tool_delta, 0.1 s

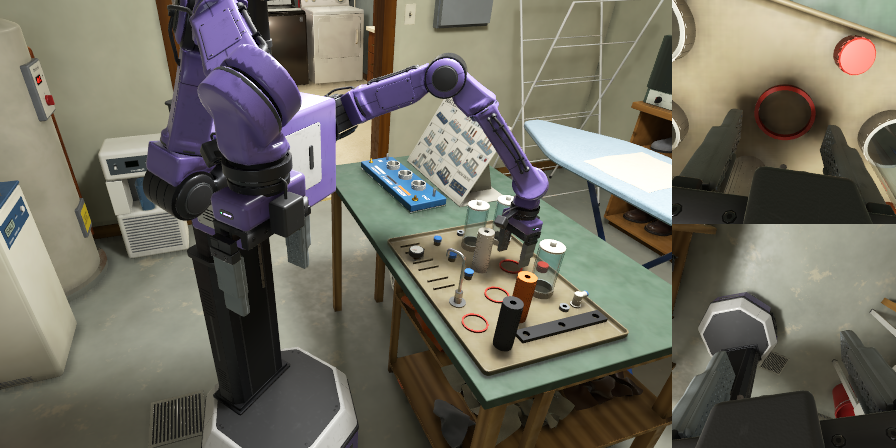R -80 320 413, 0 100 0, -58 0 -82, 94. L 471 687 981, 0 100 1, 39 1 -92, 70. Base. Camera 736, 0 51 86, 100 1 0

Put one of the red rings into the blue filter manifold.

R500500500 L499501501500500500500
